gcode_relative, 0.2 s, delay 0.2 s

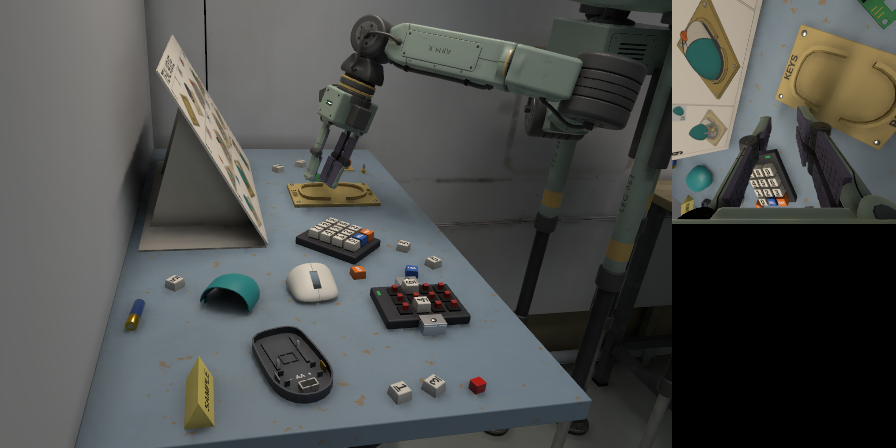R 719 117 71, 33 9 -94, -84 -41 -34, 30. Base. Camera 843 1054 396, -15 -90 -41, -99 13 7

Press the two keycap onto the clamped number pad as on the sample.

G91 G1 X17.7 Y-57.7 Z0.1 A-3.2 B0.9 C3.2 S30.4
